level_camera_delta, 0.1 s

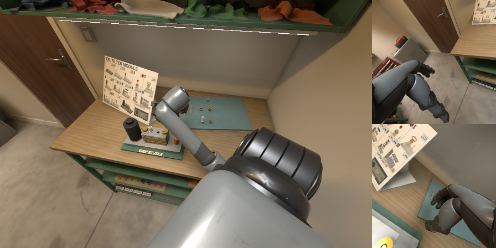R -34 486 493, -2 100 3, 15 -3 99, 42, tips 17 17 123, 26 76 125, 6 75 124, -13 40 67. L -548 369 48, 0 100 0, 74 0 -67, 96, tips 17 13 122, 29 -106 123, 6 -107 125, -18 -107 121. Base. Head -48 48. Camera 624, 0 74 67, 100 0 0

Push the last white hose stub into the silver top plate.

R545512524500499500499t500500500i500500500m500500500r500500500 L500500500500500500500
